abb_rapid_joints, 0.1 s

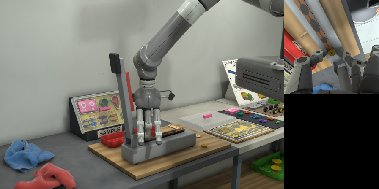R joints -4 66 45 104 123 -51 114, 464 331 114, 0 0 -100, -98 20 0, 28, tips 0 -27 176, 30 122 160, 0 25 178, -30 119 162. Torso joints 951. Camera -691 689 543, 93 -27 -23, -28 -96 1
MoveAbsJ [-3.6,66.2,45.1,104.1,122.9,-50.8,114.5], vmax, fine, tool0;
g_MoveTo 28.2;
Set_thumb [0.0,-26.8,175.7];
Set_index [30.3,121.9,159.6];
Set_middle [0.0,24.7,178.0];
Set_ring [-30.3,119.0,161.9];
Set_torso [950.6];

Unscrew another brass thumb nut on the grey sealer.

MoveAbsJ [-3.8,66.1,45.0,104.1,122.9,-50.8,115.0], vmax, fine, tool0;
g_MoveTo 28.8;
Set_index [30.3,123.7,157.9];
Set_middle [0.0,24.3,178.0];
Set_ring [-30.3,124.4,157.5];
